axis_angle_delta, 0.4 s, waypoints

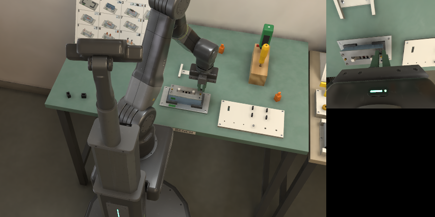R 369 -208 80, 1 0 -100, -1 -100 0, 8. Base. Camera -758 -253 1432, 59 11 -80, 20 -98 2

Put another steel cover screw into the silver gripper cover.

position: 0.0 0.1 -0.3; gripper: 0.0
base: 0.0 0.0 0.0
